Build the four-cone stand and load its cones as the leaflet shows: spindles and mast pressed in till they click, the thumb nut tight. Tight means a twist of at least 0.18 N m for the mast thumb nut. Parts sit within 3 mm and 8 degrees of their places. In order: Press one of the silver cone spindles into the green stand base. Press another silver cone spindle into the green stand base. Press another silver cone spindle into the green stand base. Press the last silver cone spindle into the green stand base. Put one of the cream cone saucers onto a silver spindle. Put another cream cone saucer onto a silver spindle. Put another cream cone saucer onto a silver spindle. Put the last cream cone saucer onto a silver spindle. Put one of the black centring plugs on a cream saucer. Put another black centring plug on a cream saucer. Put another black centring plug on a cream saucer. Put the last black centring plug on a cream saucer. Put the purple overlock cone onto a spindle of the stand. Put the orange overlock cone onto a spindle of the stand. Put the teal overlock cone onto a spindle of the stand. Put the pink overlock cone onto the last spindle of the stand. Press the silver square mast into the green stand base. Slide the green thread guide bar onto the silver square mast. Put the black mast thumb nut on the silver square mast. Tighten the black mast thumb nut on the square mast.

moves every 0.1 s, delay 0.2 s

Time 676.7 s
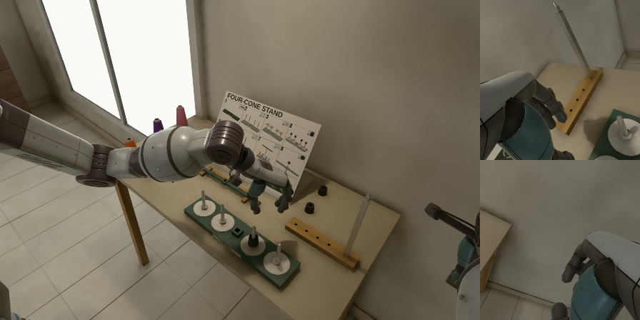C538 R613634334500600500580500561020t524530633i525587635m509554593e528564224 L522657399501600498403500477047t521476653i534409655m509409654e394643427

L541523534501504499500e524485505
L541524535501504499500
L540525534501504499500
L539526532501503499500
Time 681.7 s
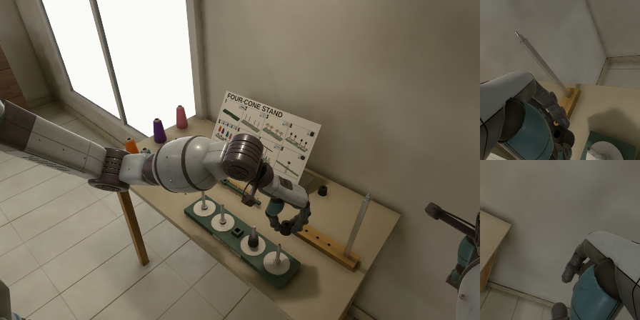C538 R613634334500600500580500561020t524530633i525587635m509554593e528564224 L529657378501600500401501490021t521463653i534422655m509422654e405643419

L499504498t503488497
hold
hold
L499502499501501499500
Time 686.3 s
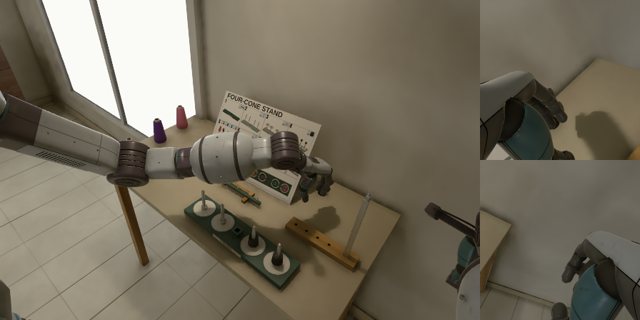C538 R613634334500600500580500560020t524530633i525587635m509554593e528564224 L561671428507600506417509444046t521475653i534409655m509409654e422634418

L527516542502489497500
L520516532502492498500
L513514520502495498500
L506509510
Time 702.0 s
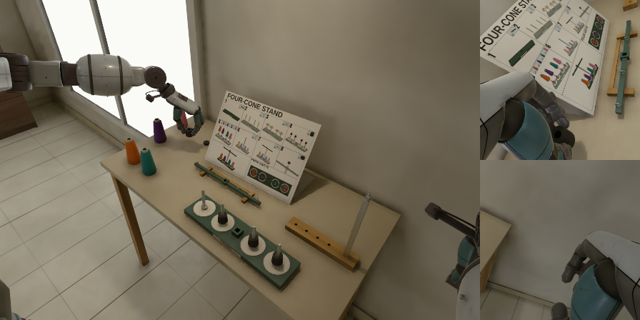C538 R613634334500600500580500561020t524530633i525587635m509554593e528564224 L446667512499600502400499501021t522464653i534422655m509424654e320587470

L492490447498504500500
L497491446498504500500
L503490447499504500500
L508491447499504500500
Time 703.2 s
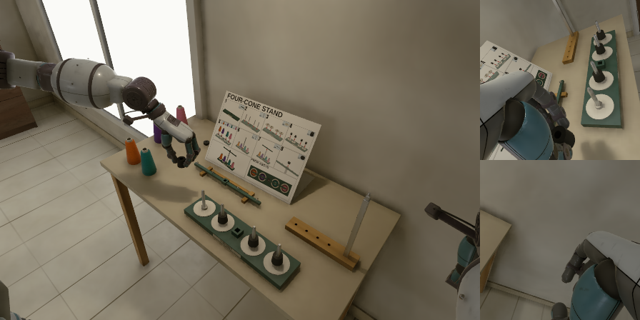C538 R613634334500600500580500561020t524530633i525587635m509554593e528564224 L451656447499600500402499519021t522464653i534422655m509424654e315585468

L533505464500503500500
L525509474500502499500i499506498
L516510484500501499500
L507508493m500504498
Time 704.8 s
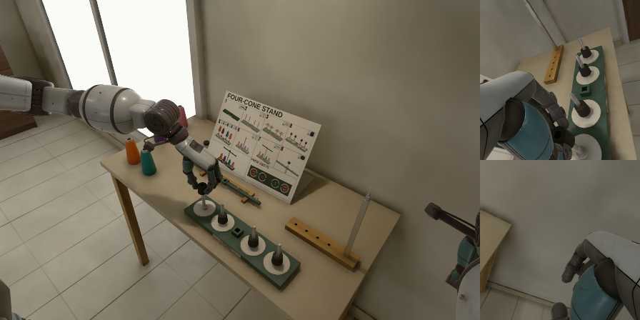C538 R613634334500600500580500561020t524530633i525587635m509554593e528564224 L469665426499600498403500524021t521465653i533422655m509424654e336606465

L500531500
L500525500
L500514500t501490497m500504498
L500505500t501491498
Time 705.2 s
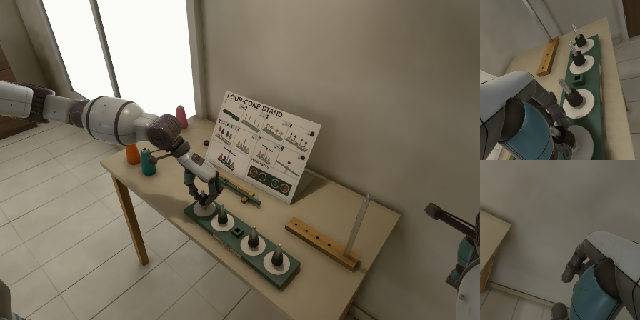C538 R613634334500600500580500561020t524530633i525587635m509554593e528564224 L469678426499600498403500524021t521465653i533422655m509424654e336611463

Lm500503499
hold
Lt500493498i500504499
Lt500498500i500501500m500501500
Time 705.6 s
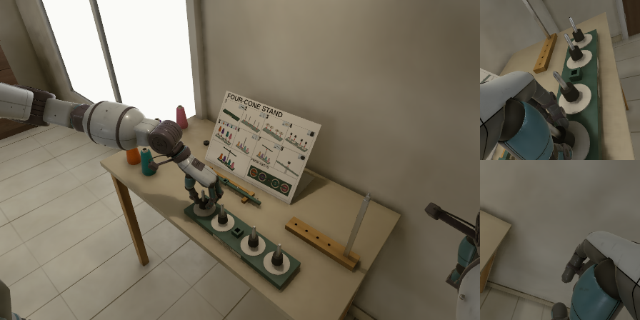C538 R613634334500600500580500561020t524530633i525587635m509554593e528564224 L469681426500600498403500524021t521465653i533422654m509424654e336612462

L500499500t500501500i500499500m500500499
Lm500499500
Lt500501500i500499500
Li500499500m500499500
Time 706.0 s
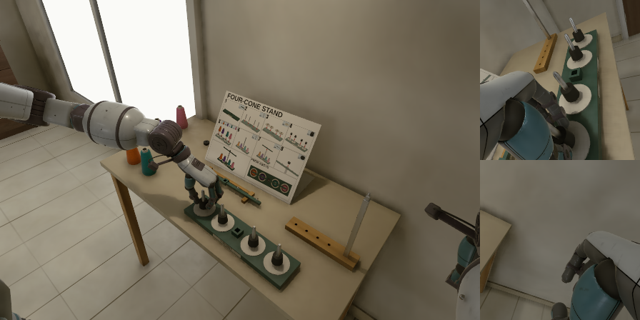C538 R613634334500600500580500561020t524530633i525587635m509554593e528564224 L469681426500600498403500524024t521466653i534421655m509423654e336612462

L500498500t500503500i500497500m500497500
L500491500t500506500i499492500m500491500
L500481500t500509500i500490500m500488500e500490506
L500472500t500510500i500489500m500488500
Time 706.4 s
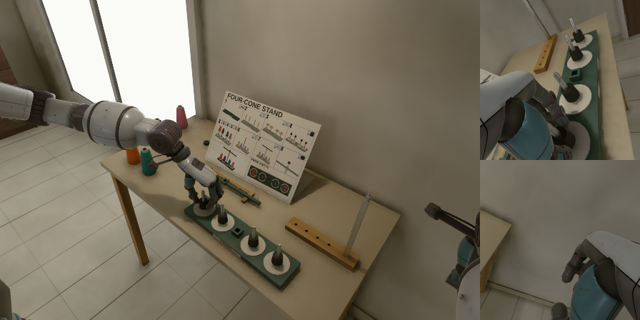C538 R613634334500600500580500561020t524530633i525587635m509554593e528564224 L469681426500600498403500524028t521468653i534419655m509420654e335612462

L500467500t500510500i500489500m500489500
L499465500t500506500i500493500
L498466503
L493472513
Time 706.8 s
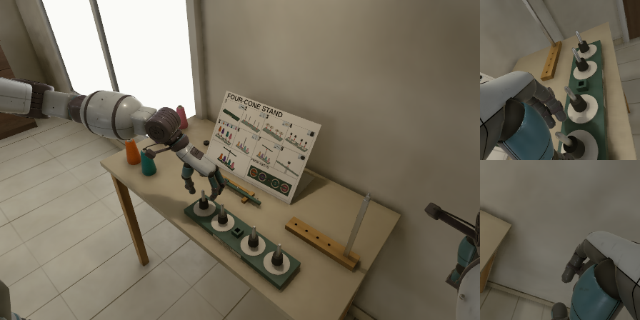C538 R613634334500600500580500561020t524530633i525587635m509554593e528564224 L469668426500600498403500524055t521480653i534405655m509405654e335608464

L487479525
L479486537500502500500
L474490545
L472493549500502500500
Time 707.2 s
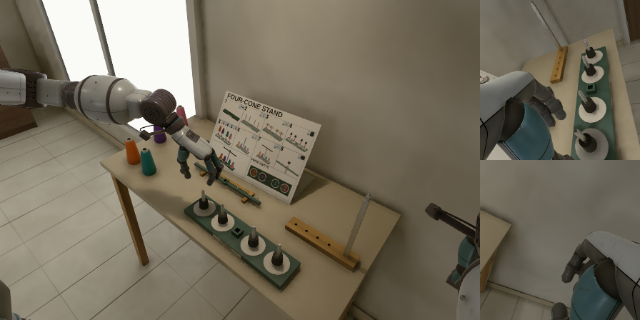C538 R613634334500600500580500561020t524530633i525587635m509554593e528564224 L466658433500600498403500525058t521481653i534403655m509403654e332600468

L472495549500502501500
L473496549500502501500
L473497549500502500500
L472498549500502500500
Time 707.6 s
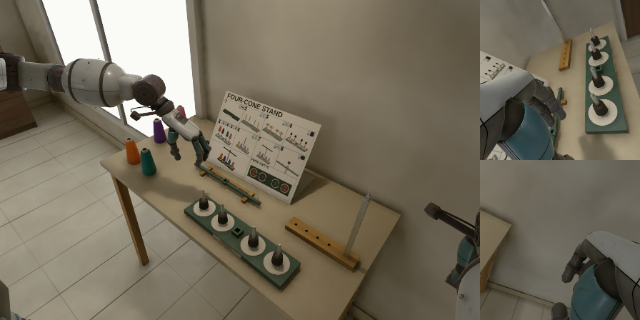C538 R613634334500600500580500561020t524530633i525587635m509554593e528564224 L454655453500600499404500528058t521481653i534403655m509403654e320588469

L472497549500502500500
L472497549500502501500e487481500
L472498549500502501500e490483500
L473498549501502501500
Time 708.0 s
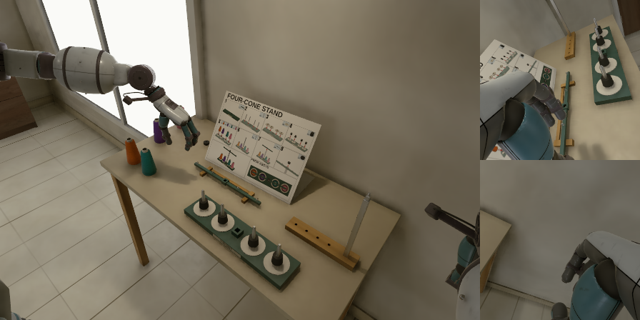C538 R613634334500600500580500561020t524530633i525587635m509554593e528564224 L443653474500600499405501531058t521481653i534403655m509403654e311578469

L473498549501502500500
L472500548500502500500
L472499549500502500500
L472500549501502501500
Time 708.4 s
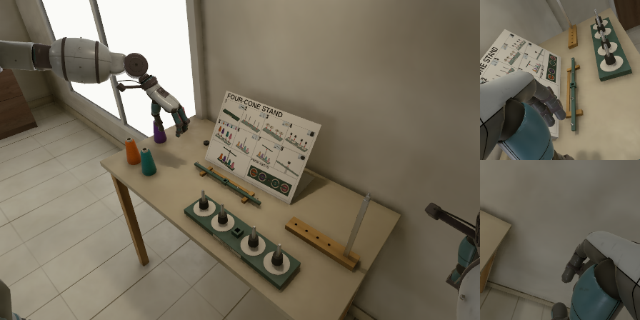C538 R613634334500600500580500561020t524530633i525587635m509554593e528564224 L432652495500600499406501534058t521481653i534403655m509403654e307573469

L472501549501502501500
L473502548501502501500
L473503548
L474507546501501501500e514509505
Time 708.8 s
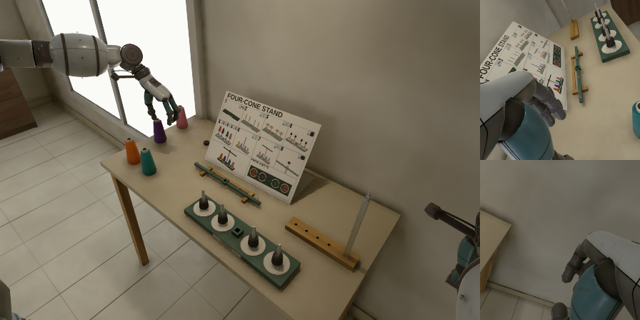C538 R613634334500600500580500561020t524530633i525587635m509554593e528564224 L420652516501600499407501537058t521481653i534403655m509403654e307573468

L477512541501502501500e516510505
L485516528
L493518514
L497512505
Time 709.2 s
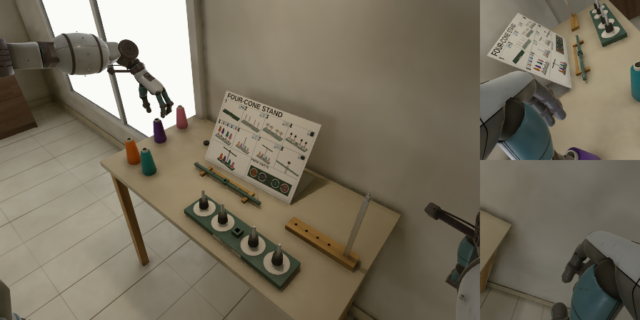C538 R613634334500600500580500561020t524530633i525587635m509554593e528564224 L410656534501600500408501539058t521481653i534403655m509403654e312577470

hold
hold
hold
L501508500t501496500i500502500m500501500
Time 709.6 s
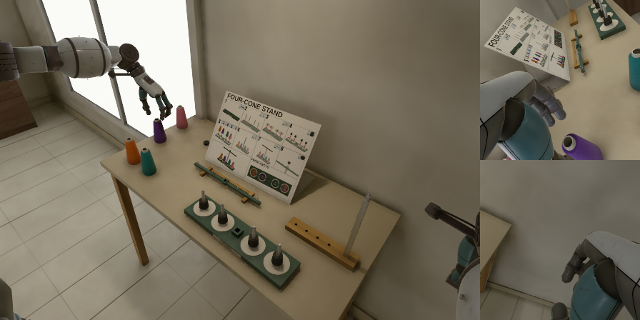C538 R613634334500600500580500561020t524530633i525587635m509554593e528564224 L409660537500600500408500539058t521481653i534403655m509403654e315580470

L501516501t501494500i500505500m500505500
L501523500
L501523500500500500500t500498500i500501500m501500500
L501523500t500493499i500503499m500502499
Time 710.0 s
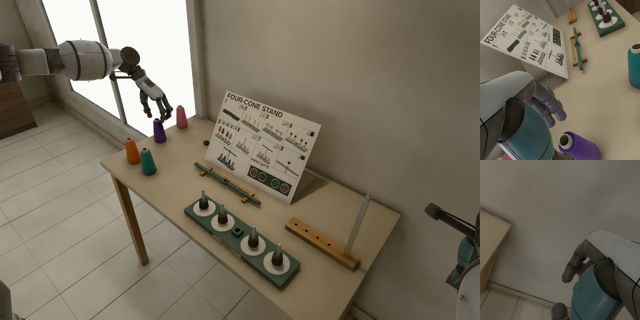C538 R613634334500600500580500561020t524530633i525587635m509554593e528564224 L409664537500600500408500539050t522477653i534406655m509406654e316581470

L500519500t500499500i500502500m500501500
L500511500t500496499i500504500m500503500
Lt500503500i500499500m500500501
L500500500t500503500
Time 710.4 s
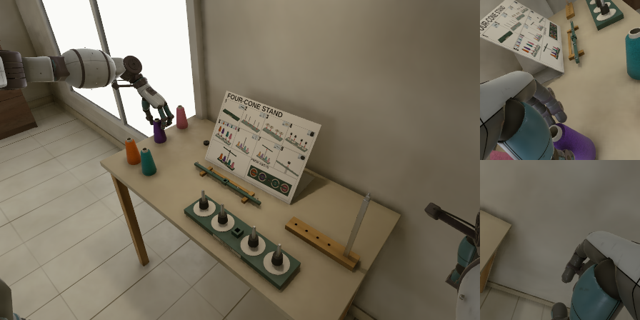C538 R613634334500600500580500561020t524530633i525587635m509554593e528564224 L409673537500600500408500539044t522473653i534409654m509408654e319586470

Lt499504501i500498500
hold
Lt500497500i500503500m500503500
L499501500t500493500i500505500m500505500
Lm500505500
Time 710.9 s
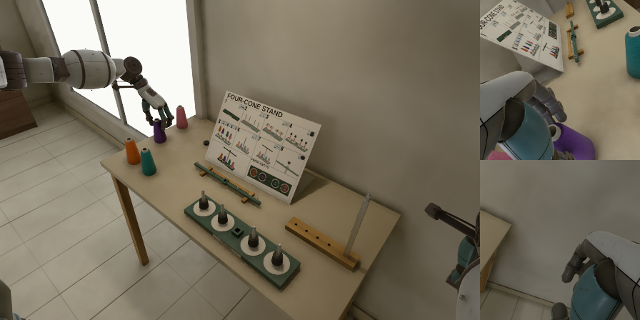C538 R613634334500600500580500561020t524530633i525587635m509554593e528564224 L409673537500600500408500539048t521477654i534408654m509408655e319587469

Lt500495500i500504500m500505500
Lt500501500i500504500m500505500
Li500504500m500505500
Li500504500m500501500
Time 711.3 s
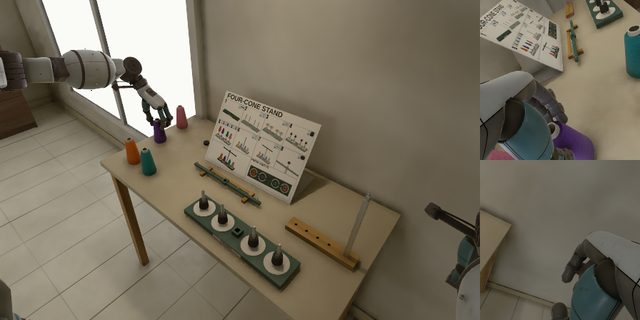C538 R613634334500600500580500561020t524530633i525587635m509554593e528564224 L409673537500600500408500539037t521471654i534413654m509414655e319587469

Li500505500m500499500
Lt500496499i500501500m500502499
Lt501489498i499502499m500505498
L500497500t502483497i499505499m500508498
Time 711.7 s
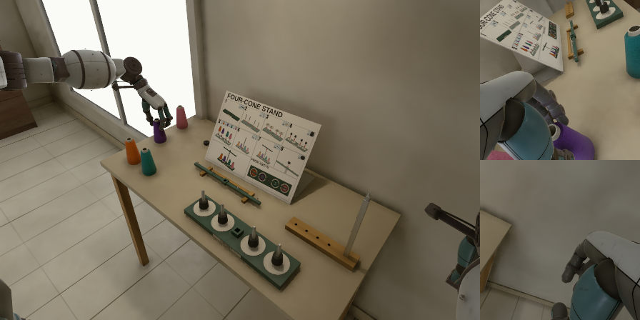C538 R613634334500600500580500561020t524530633i525587635m509554593e528564224 L409673537500600500408500539036t521473654i534418655m509416655e319587469

L501489498i499507498
L506481491t501489498i499506498m499506498
L513477479
L520477468t501488498e486482500
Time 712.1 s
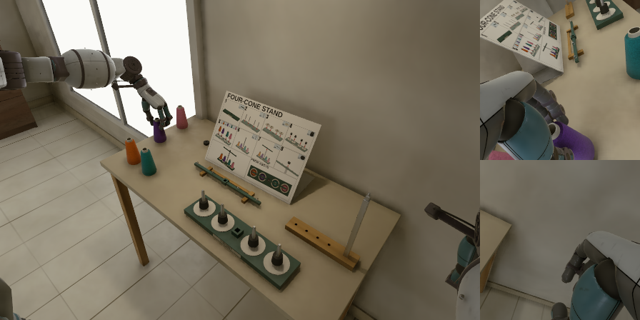C538 R613634334500600500580500561020t524530633i525587635m509554593e528564224 L409672536500600500408500539033t521470653i534417655m509417655e318586469

L525478461t501486497i499507499m500507498e486482499
L527480457499500500500t501485497e489486499
L529482455t501484496i499508498m500508497e492490499
L529483455
